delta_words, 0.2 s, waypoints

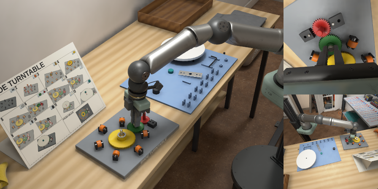R -34 948 1064, -7 100 -5, 52 0 -85, 15. Base. Camera 1003, -1 61 79, 100 1 0

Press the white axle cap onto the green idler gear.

R left 1 down 12 tipaway 0 close 14 B500500500
